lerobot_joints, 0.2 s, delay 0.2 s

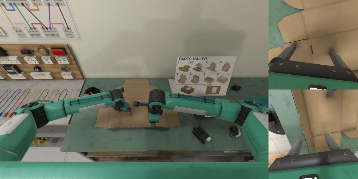R joints 54 35 -81 120 56 -93 -8, 428 -97 119, 5 1 -100, 100 1 5, 73. L joints 52 29 -84 97 49 -75 48, 537 86 16, 14 -5 -99, -37 -93 0, 107. Torso joints 711. Base. Head 0 50. Camera 132 -1 737, 64 0 -77, 0 -100 0
{"right_j1.pos": 54.4, "right_j2.pos": 34.8, "right_j3.pos": -81.3, "right_j4.pos": 120.5, "right_j5.pos": 55.8, "right_j6.pos": -93.0, "right_j7.pos": -8.1, "right_grip.pos": 67, "left_j1.pos": 51.9, "left_j2.pos": 29.4, "left_j3.pos": -83.6, "left_j4.pos": 96.5, "left_j5.pos": 49.0, "left_j6.pos": -75.4, "left_j7.pos": 47.6, "left_grip.pos": 98, "t1.pos": 710.6, "forward.pos": 0.0, "left.pos": 0.0, "turn_left.pos": 0.0, "pan.pos": 0.1, "tilt.pos": 50.0}

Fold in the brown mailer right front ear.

{"right_j1.pos": 54.3, "right_j2.pos": 34.7, "right_j3.pos": -81.4, "right_j4.pos": 120.3, "right_j5.pos": 55.7, "right_j6.pos": -92.9, "right_j7.pos": -8.2, "right_grip.pos": 67, "left_j1.pos": 50.7, "left_j2.pos": 32.9, "left_j3.pos": -83.8, "left_j4.pos": 98.1, "left_j5.pos": 48.5, "left_j6.pos": -74.1, "left_j7.pos": 46.5, "left_grip.pos": 98, "t1.pos": 710.7, "forward.pos": 0.1, "left.pos": 0.0, "turn_left.pos": 0.0, "pan.pos": 0.1, "tilt.pos": 50.0}
